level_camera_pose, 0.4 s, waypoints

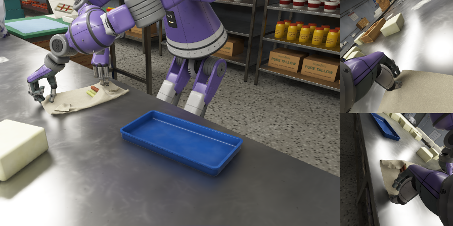R -253 451 1151, 0 100 1, 2 1 -100, 23, tips 15 24 125, 23 62 125, 6 61 125, -10 40 66. L -430 451 985, 0 100 0, 100 0 -8, 18, tips 15 -29 124, 24 -63 125, 6 -61 125, -10 -40 66. Base. Camera 466, 0 46 89, 100 0 0
R437613538500600501502501400023t500500500i500500500m500500500r500500500 L392613496500600500600500492018t500500500i500500500m500500500r500500500 B500500500

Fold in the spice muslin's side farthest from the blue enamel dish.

R437614536499600500502500400008t500508499i500493500m500492500 L394614496500600500600500492008t500496500i500505500m500507500
